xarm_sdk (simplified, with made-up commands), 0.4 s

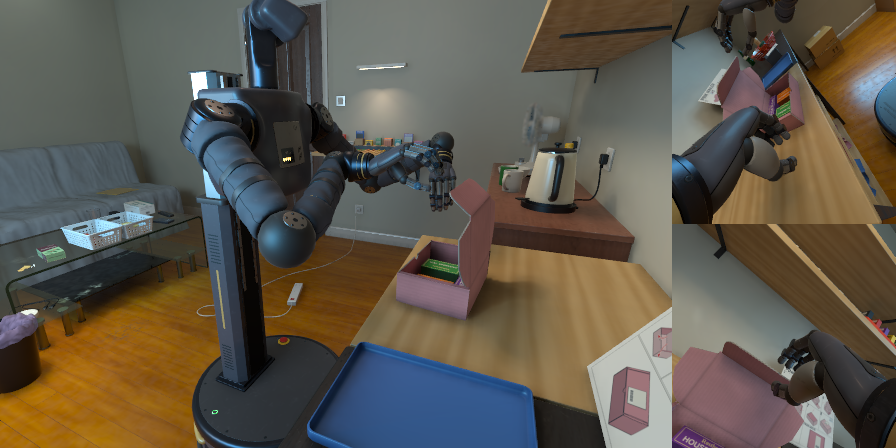R 501 -30 1014, 85 1 -53, 53 3 85, 29, tips 15 25 124, 21 68 126, 4 68 125, -13 69 122, -28 71 109. L 474 239 882, 11 -16 -98, -11 98 -17, 28, tips 15 -25 124, 21 -69 125, 4 -68 125, -12 -69 121, -27 -71 109. Base. Camera 631 -799 1154, -41 86 -31, 91 43 -1
right.set_servo_cartesian([500.6, -29.6, 1013.8, 122.1, 1.1, 91.7])
right.set_gripper_position(254)
right.move_thumb(14.6, 24.8, 124.0)
right.move_index(21.0, 68.4, 125.5)
right.move_middle(3.8, 68.4, 125.0)
right.move_ring(-12.6, 68.9, 121.6)
right.move_little(-27.8, 70.6, 108.9)
left.set_servo_cartesian([474.0, 239.5, 881.7, -169.9, 5.2, -172.6])
left.set_gripper_position(247)
left.move_thumb(15.4, -25.4, 124.2)
left.move_index(21.5, -68.6, 124.9)
left.move_middle(3.7, -68.0, 125.1)
left.move_ring(-12.4, -68.7, 121.2)
left.move_little(-27.0, -70.8, 109.1)
base.move(0.0, 0.0, 0.0)

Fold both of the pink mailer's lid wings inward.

right.set_servo_cartesian([490.2, -20.3, 1013.9, 122.1, 1.1, 92.6])
right.move_thumb(14.6, 24.5, 124.4)
right.move_index(20.6, 69.1, 125.2)
right.move_middle(3.9, 68.3, 125.1)
right.move_ring(-12.4, 69.6, 121.4)
right.move_little(-27.8, 70.8, 108.9)
left.set_servo_cartesian([459.1, 247.8, 881.9, -169.9, 5.3, -171.4])
left.set_gripper_position(248)
left.move_thumb(15.3, -25.3, 124.2)
left.move_index(21.4, -68.7, 124.9)
left.move_ring(-12.4, -68.4, 121.1)
left.move_little(-27.0, -71.0, 109.1)
base.move(8.9, -0.1, -1.8)
